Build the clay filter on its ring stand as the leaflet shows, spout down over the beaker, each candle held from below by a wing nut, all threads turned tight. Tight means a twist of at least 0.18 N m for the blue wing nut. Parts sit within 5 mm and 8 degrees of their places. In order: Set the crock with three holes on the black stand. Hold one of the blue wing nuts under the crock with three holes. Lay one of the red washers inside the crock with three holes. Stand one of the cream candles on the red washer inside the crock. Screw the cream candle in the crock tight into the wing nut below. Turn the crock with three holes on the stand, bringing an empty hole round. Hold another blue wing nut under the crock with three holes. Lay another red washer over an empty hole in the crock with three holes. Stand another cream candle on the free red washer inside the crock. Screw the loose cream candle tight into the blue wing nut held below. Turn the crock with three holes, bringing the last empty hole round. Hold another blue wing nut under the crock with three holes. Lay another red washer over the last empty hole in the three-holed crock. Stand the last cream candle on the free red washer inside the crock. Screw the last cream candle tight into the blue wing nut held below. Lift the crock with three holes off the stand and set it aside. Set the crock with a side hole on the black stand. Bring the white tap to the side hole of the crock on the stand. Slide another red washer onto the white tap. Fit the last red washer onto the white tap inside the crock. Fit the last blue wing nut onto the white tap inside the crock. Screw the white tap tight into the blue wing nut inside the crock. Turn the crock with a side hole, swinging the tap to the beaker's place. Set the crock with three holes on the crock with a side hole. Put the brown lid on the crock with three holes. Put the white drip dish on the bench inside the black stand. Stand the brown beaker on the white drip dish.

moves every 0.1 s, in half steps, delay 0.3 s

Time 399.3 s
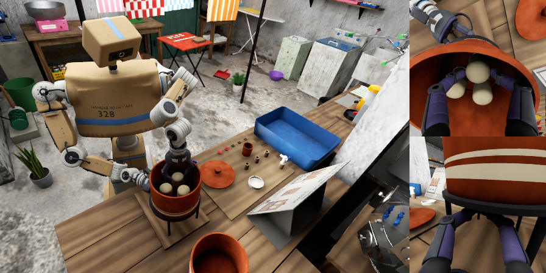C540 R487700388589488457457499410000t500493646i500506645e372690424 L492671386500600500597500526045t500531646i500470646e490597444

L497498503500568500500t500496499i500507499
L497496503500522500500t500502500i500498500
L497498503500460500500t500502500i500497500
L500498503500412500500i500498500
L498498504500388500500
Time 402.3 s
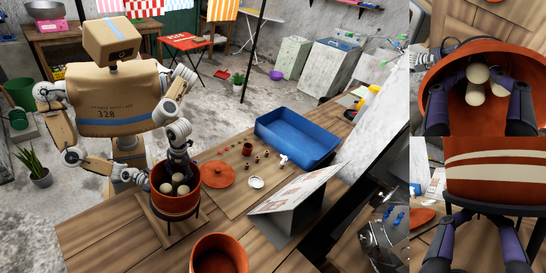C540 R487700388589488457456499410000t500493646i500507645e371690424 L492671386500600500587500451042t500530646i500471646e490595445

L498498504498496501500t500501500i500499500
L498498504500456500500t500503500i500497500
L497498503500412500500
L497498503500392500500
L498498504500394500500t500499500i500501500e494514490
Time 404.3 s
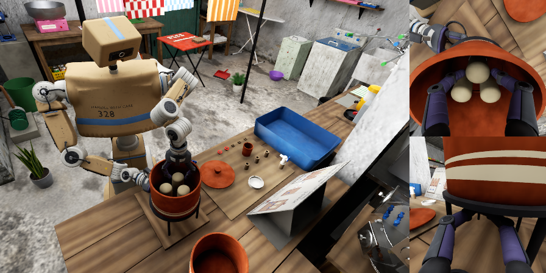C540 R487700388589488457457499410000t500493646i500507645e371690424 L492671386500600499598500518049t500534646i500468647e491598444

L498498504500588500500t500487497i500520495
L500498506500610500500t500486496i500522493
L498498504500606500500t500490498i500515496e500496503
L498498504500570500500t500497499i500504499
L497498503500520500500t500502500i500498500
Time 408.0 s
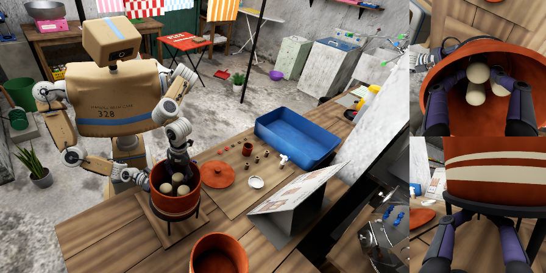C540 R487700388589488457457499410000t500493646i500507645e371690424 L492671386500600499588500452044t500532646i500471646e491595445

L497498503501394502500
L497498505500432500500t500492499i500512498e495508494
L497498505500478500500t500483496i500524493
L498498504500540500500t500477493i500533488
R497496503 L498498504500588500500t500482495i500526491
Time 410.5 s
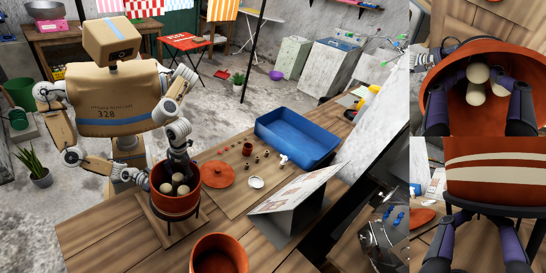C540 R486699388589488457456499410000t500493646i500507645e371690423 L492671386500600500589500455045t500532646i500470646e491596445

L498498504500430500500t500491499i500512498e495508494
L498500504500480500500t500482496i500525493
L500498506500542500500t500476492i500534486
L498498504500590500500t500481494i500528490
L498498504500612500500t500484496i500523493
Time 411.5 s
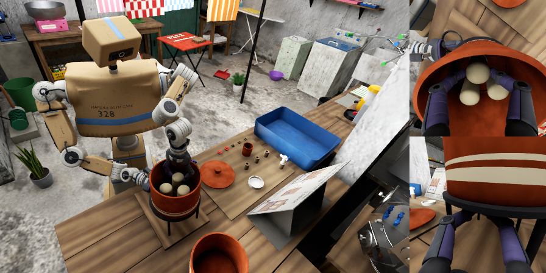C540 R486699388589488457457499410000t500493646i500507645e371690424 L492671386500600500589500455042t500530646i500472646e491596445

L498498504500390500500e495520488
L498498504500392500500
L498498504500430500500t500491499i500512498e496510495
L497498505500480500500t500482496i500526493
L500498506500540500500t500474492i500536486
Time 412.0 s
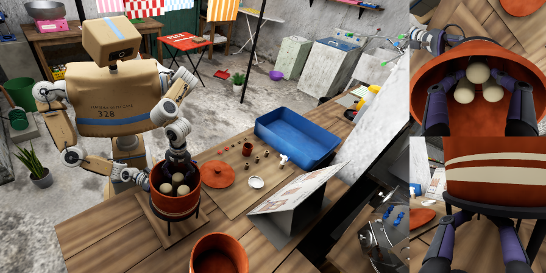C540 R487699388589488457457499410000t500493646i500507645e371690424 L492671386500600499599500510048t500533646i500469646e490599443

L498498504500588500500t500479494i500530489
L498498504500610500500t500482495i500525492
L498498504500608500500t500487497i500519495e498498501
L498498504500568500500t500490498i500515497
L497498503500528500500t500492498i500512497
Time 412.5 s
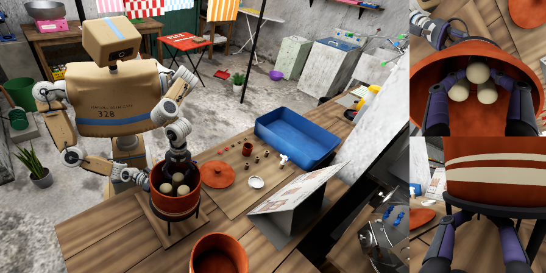C540 R487699388589488457457499410000t500493646i500507645e371690424 L492671386500600500599500490042t500530646i500472646e491596445

Lt500493499i500510498
Lt500494499i500509498
Lt500496499i500506499
L498498504500502500500t500498500i500502500
L498498504500496500500t500501500i500499500
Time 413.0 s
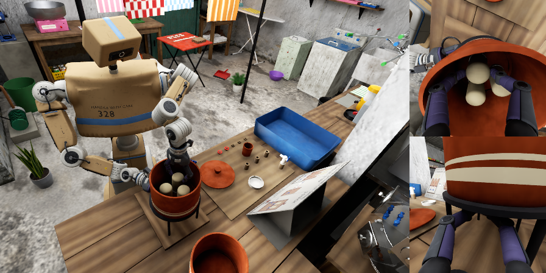C540 R486699388589488457457499410000t500493646i500507645e371690424 L492671386500600500587500451043t500531646i500471646e490596445

L500498503500456500500t500502500i500497500
L498498501500412500500
L497498503500388500500e495520488
L497498505500392500500i500501500
L500498506500430500500t500494499i500510498e496508495
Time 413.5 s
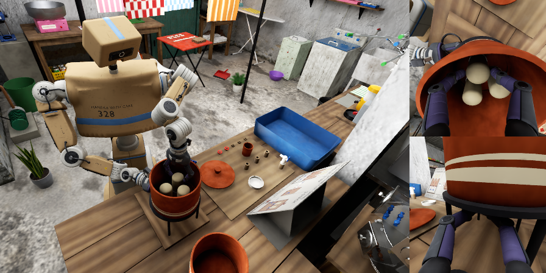C540 R487699388589488457457499410000t500493646i500507645e371690424 L492671386500600500598500479048t500533646i500468647e490597444

L498500504500480500500t500496500i500503500
L498498504500540500500t500491498i500513497
L498498504500588500500t500488497i500518495
L498498504500610500500t500489497i500517495
L498496504499606498500t500492498i500513497e498496501
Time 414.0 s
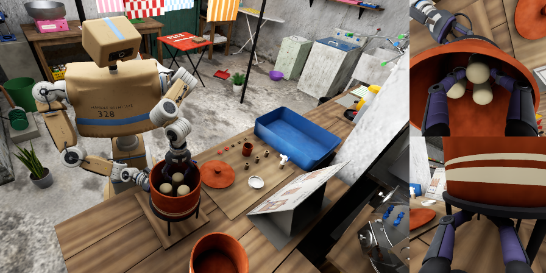C540 R486699388589488457457499410000t500493646i500507645e371690423 L492671386500600500598500518044t500531646i500470646e490598444

L498496504499570498500t500497500i500504500
L498498504500520500500t500501500i500498500
L498496504500460500500t500503500i500497500
L497498503500412500500
L498498504500388500500e495520488
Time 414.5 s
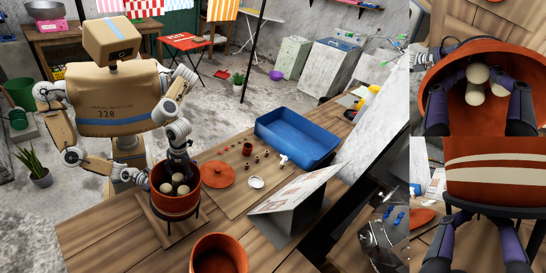C540 R487699388589488457456499410000t500493646i500507645e371690424 L492671386500600500589500455045t500531646i500469647e490596445

L498500504500394500500e496512493
L498498504500434500500t500493499i500510498
L498498504500480500500t500497500i500503500
L498498504500540500500t500492499i500513498
L498498504500588500500t500484496i500524493
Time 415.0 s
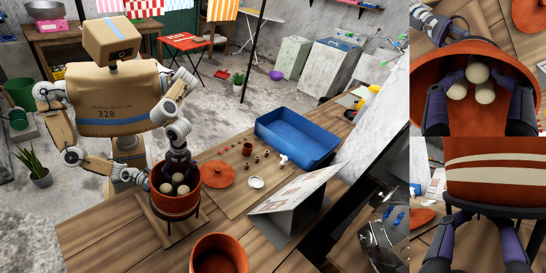C540 R487699388589488457457499410000t500493646i500507645e371690424 L492671386500600500596500528046t500532646i500469646e490598443

L498498504500610500500t500481494i500529490
L498498504500608500500t500487496i500519494e500496503
L498498504500570500500t500496499i500506499
L497498503498520501500t500502500i500498500
L497498503500460500500t500503500i500497500
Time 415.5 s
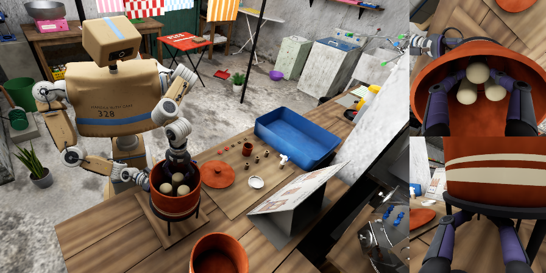C540 R486699388589488457457499410000t500493646i500507645e371690424 L492671386500600500592500461042t500530645i500472646e490596445

L498498504500412500500
L498498504500390500500e495520488
L498498504500394500500t500497500i500502500e495512494
L498498504500432500500t500491499i500514497
L498498504500478500500t500497500i500502500
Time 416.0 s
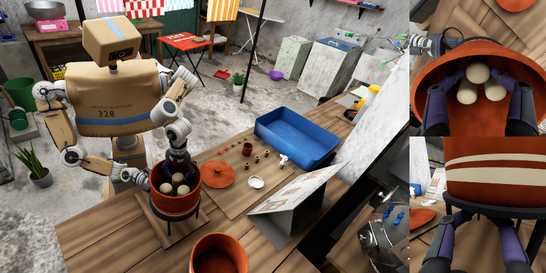C540 R487699388589488457457499410000t500493646i500507645e371690424 L492671386500600500600500500048t500533645i500469646e491598444

L498498504500540500500t500493499i500512498
L498498504500588500500t500485496i500524493
L498498504500610500500t500482495i500527491
L498498504499608498500t500488497i500518495e498496501
L497498503499570498500t500496499i500505499
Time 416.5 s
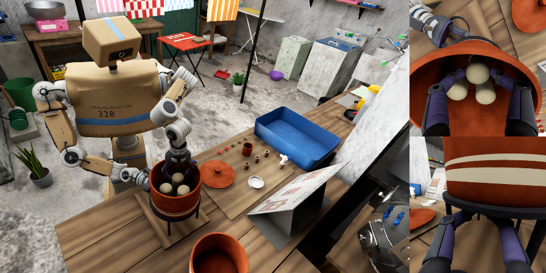C540 R487699388589488457457499410000t500493646i500507645e371690423 L492671386500600500600500500042t500530646i500471646e490597444

L498498501500520500500t500501500i500498500
L497498503500460500500t500503500i500497500
L497498503498412501500
L498498504498390501500i500499500e498518488
L500498506501392502500e495512491
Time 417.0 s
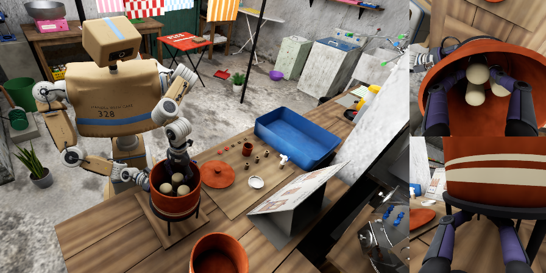C540 R486699388589488457456499410000t500493646i500507645e371690423 L492671386500600500592500461046t500532646i500469646e490597445

L498498504500432500500t500491498i500514497
L498498504500480500500t500481495i500528491
L500500506500540500500t500474491i500538484
L498498504500588500500t500478493i500532488
L498498504500612500500t500481495i500528491
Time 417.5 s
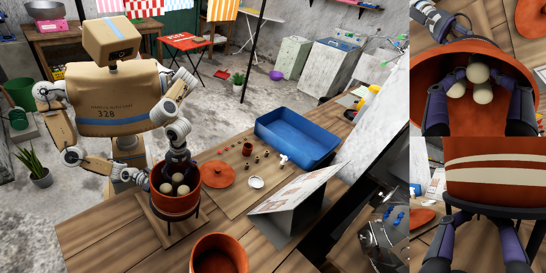C540 R486699388589488457457499410000t500493646i500507645e371690424 L492671386500600500596500529042t500530645i500472646e490598443

L498498504500606500500t500484496i500523493e496498501
L500498503500568500500t500487498i500520495
Lt500489498i500517496
Lt500491498i500515496
Lt500492498i500512497
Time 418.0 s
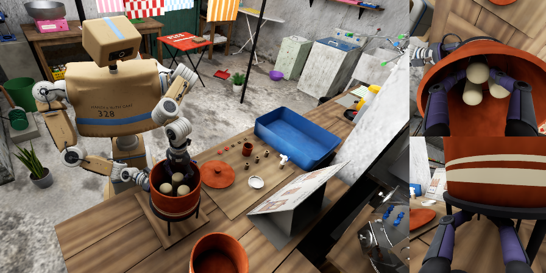C540 R486699388589488457456499410000t500493646i500507645e371690423 L492671386500600500588500452041t500530645i500472646e490596445

L498500504500500500500t500495499i500508498
L498500504500502500500t500498500i500503500
L498500504500494500500t500501500i500499500
L497502503500456500500t500503500i500497500
L497502503500412500500
L498500504500390500500t500501500e495518488
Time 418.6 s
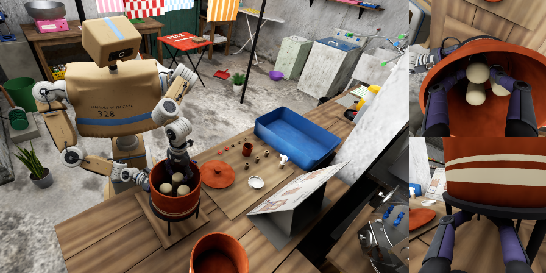C540 R486699388589488457457499410000t500493646i500507645e371690423 L492671386500600500588500452044t500531646i500470646e490596445

L498498504500394500500i500501500e495510494
L498496504500432500500t500493499i500510498
L498498504500480500500t500497500i500502500
L498498504500540500500t500492499i500512498
L498498504500588500500t500485496i500522493
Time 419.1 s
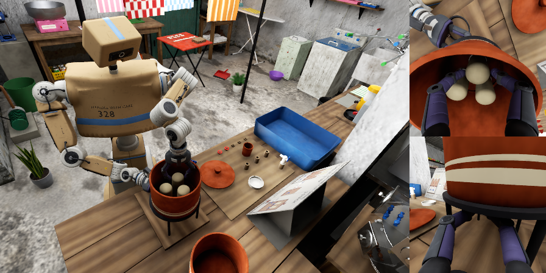C540 R487699388589488457457499410000t500493646i500507645e371690423 L492671386500600500596500529045t500531646i500470646e490599443

L498498504500612500500t500482495i500527491
L498498504499606498500t500488497i500519495e500494503
L498496504500568500500t500496499i500506499
L500496503500520500500t500502500i500498500
L498498501500460500500t500503500i500497500
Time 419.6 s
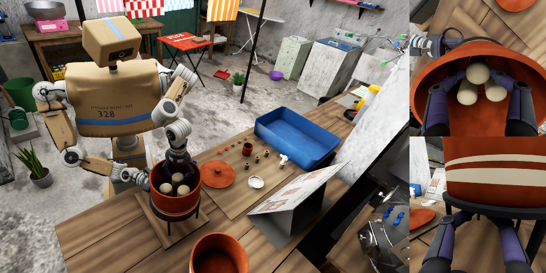C540 R486699388589488457456499410000t500493646i500507645e371690423 L492671386500600500589500455042t500530645i500472646e490596445

L498498504498412501500
L498498504498390501500e498518488
L498498504500394500500e494512492
L498498504502432499500t500491498i500514497
L498498504500480500500t500480495i500529491
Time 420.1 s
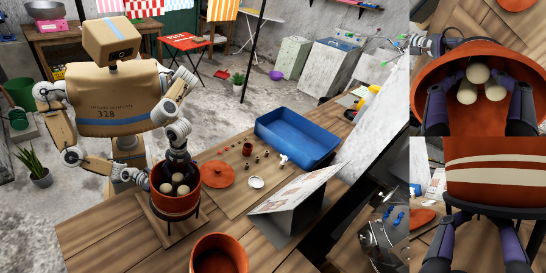C540 R487699388589488457457499410000t500493646i500507645e371690423 L492671386500600499600500500048t500533645i500468646e491598444

L498500504500540500500t500473491i500539484
L498498504500588500500t500477493i500533487
L498498504500612500500t500480494i500529490
L498498504500608500500t500484496i500524493e501498502
L498498504500566500500t500487497i500520495
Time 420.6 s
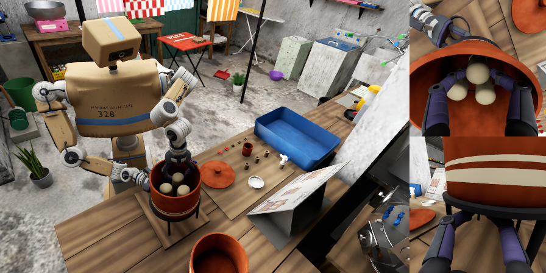C540 R487699388589488457456499410000t500493646i500507645e371690423 L492671386500600500600500500041t500530645i500472646e490597444

L498498501500526500500t500489498i500517496
Lt500490498i500515496
Lt500491498i500514497
L498498504t500493499i500510498
Lt500498500i500503500
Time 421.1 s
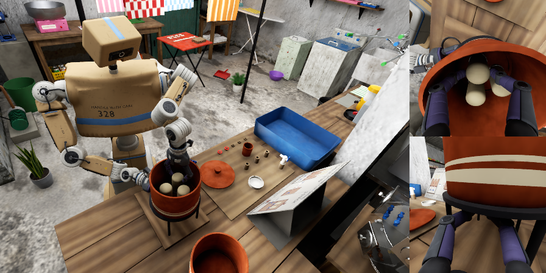C540 R486699388589488457456499410000t500493646i500507645e371690424 L492671386500600500587500451043t500530645i500471646e490596445

L498498504498494501500t500501500i500499500
L498498504498456501500t500502500i500498500
L498500504500412500500
L498498504500390500500e492518488
L498498504500396500500e494510492
L498498504500432500500t500492499i500512498
L498498504500478500500t500484496i500524493
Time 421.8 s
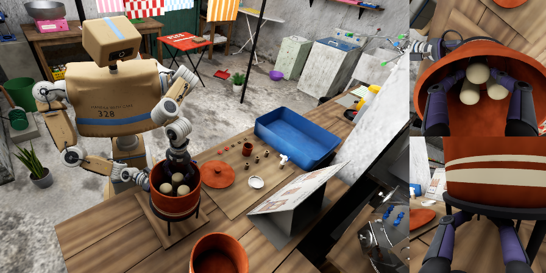C540 R487699388589488457457499410000t500493646i500507645e371690423 L492671386500600499600500490047t500533646i500469646e491598444

L500498503500540500500t500478493i500532488
L500498503500588500500t500483495i500525491
L498498504500612500500t500486497i500521494
L498498504500608500500t500491498i500514497e498494504
L498498504500568500500t500497499i500505499
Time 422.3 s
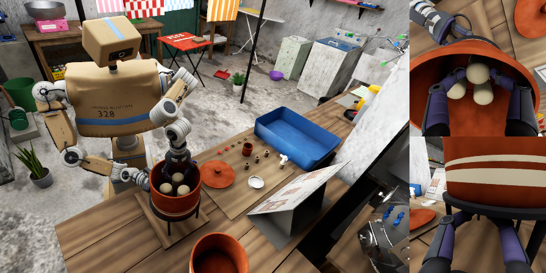C540 R487699388589488457457499410000t500493646i500507645e371690423 L492671386500600500599500510041t500530645i500472646e490597444

L498498504500520500500t500501500i500499500
L498498504500460500500t500502500i500497500
L500498503500412500500t500502500i500498500
L497498503500390500500e498522488
L497498503500394500500e496512493
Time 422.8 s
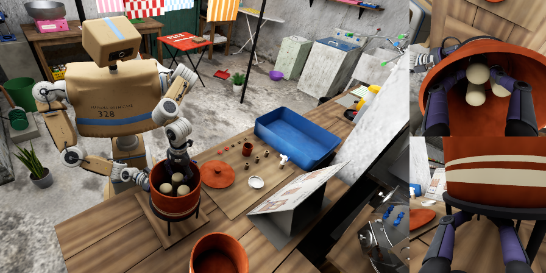C540 R487699388589488457456499410000t500493646i500507645e371690423 L492671387500600500593500462046t500532646i500470646e491596445

L498498504500430500500t500491499i500513498
L498498504500480500500t500481496i500527492
L500500506500540500500t500474491i500537485
L500498506500588500500t500480494i500530489
L498498504500610500500t500483495i500525492
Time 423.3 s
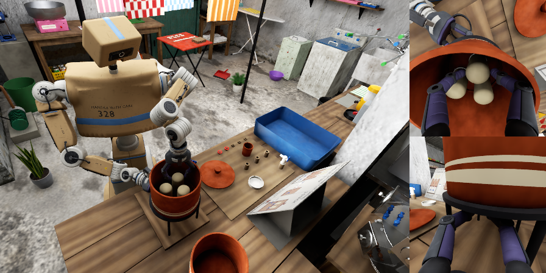C540 R486699388589488457457499410000t500493646i500507645e371690423 L492671386500600500596500529043t500530646i500471646e490598443

L498498504500608500500t500487497i500520495e497496503
L498498504500570500500t500490498i500516496
Lt500492498i500513497
Lt500493499i500511498
Lt500494499i500509498
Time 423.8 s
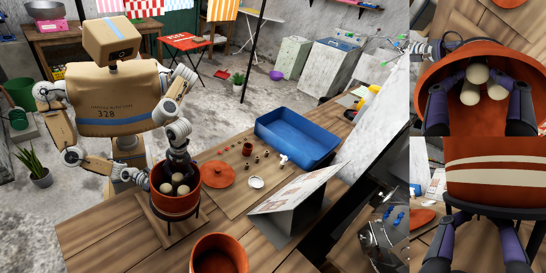C540 R486699388589487457456499410000t500493646i500507645e371690423 L492671387500600500589500455042t500530645i500471646e490596445

L498498501498500501500t500495499i500507499
L498498501497502500500t500498500i500502500
L498500501499496498500t500501500i500499500
L498498501500456500500t500503500i500498500
L498498501500412500500
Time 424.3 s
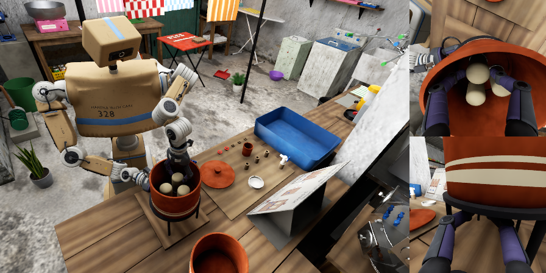C540 R486699388589487457456499410000t500493646i500507645e371690423 L492671386500600499587500451044t500531646i500470647e491595445

L500498503500392500500e494520487
L498500504501392502500t500499500e495514491
L498498504500432500500t500493499i500510498
L498498504500478500500t500485497i500522494
L498498504500540500500t500478493i500533488
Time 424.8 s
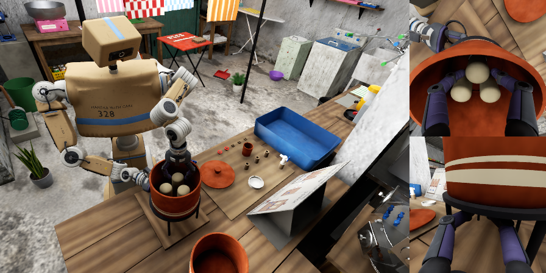C540 R487699388589488457457499410000t500493646i500507645e371690423 L492671386500600500597500525048t500533646i500468647e490598443

L498498504500588500500t500484495i500524492
L498498504499612498500t500492498i500514497
L498498504500608500500t500495499i500509498e497496503
L498498504500568500500t500498500i500503500
L498498504500520500500t500501500i500499500
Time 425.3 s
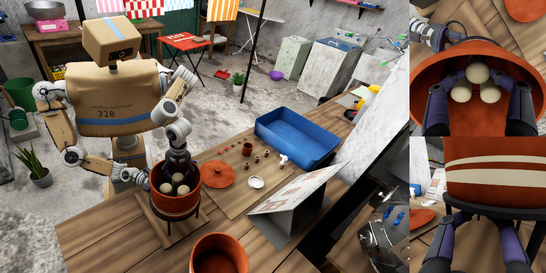C540 R487699388589487457457499410000t500493646i500507645e371690424 L492671386500600499598500479042t500530645i500472646e490596445

L498498504500460500500t500502500i500497500
L500498503500412500500
L498498504500390500500
L498498504500394500500e496514493
L498498504500430500500t500491498i500513497
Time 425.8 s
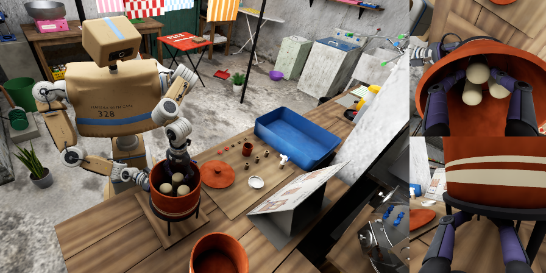C540 R486699388589488457456499410000t500493646i500507645e371690423 L492671386500600500599500489048t500533646i500468646e490597444

L498498504500480500500t500482495i500527492
L498500504500540500500t500475492i500537486
L498498504500588500500t500479494i500531489
L498498504500612500500t500481495i500527491
L498498504500608500500t500485497i500522494e500496503
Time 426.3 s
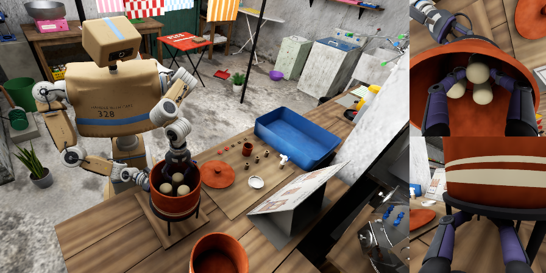C540 R486699388589488457457499410000t500493646i500507645e371690423 L492671386500600500599500510041t500530645i500472646e490598444

L498498504500570500500t500488497i500518495
L497500500t500490498i500514497
Lt500493499i500511498
Lt500495499i500508499
Lt500496499i500505499
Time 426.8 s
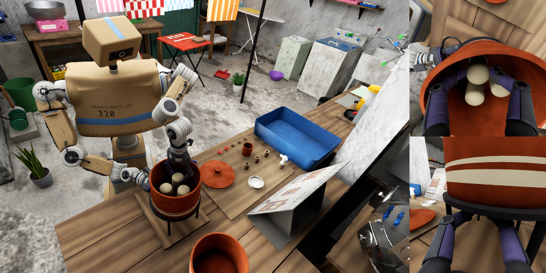C540 R487699388589488457456499410000t500493646i500507645e371690423 L492670387500600500587500451041t500530645i500473646e490596445

L496504498497502500500t500498500i500502500
L496506498497496500500t500501500i500499500
L494506500500460500500t500503500i500498500
L496504501500420500500
L497502503500398500500
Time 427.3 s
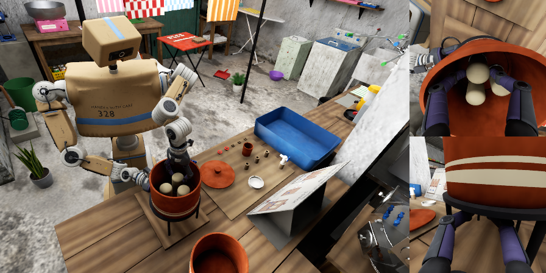C540 R487699388589487457456499410000t500493646i500507645e371690423 L492671386500600499587499451044t500531646i500470646e491596445

L498502504498402501500e501514492
L498502504500436500500t500499500
L498498504500474500500
L498498504
hold
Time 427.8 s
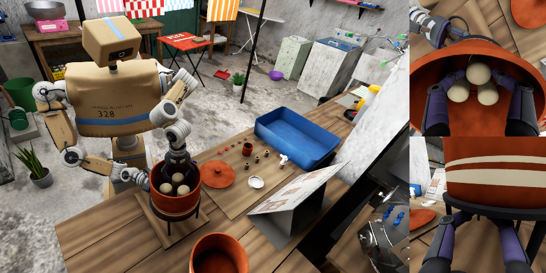C540 R487699388589488457456499410000t500493646i500507645e371690423 L492672386500600499598500522048t500534646i500469646e491599443

L498498504500502500500t500501500i500504500
L500496506
L501494507501502502500
L501496507503506500500t500494499i500507498
L500500506502512499500t500482496i500524493
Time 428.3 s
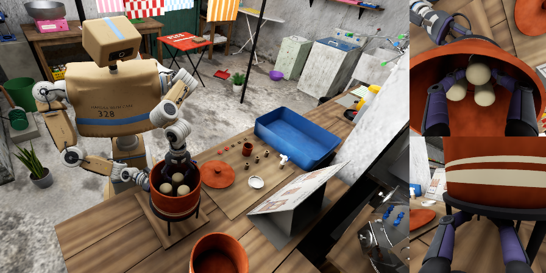C540 R486699388589487457457499410000t500493646i500507645e371690423 L491672386500600499597500523047t500534646i500471646e491599443

L500500506500514500500t500472491i500538484
L501498504498514501500t500472490i500540481
L500498506500514500500t500471489i500542480
L500498506500516500500t500472490
L498498504500516500500
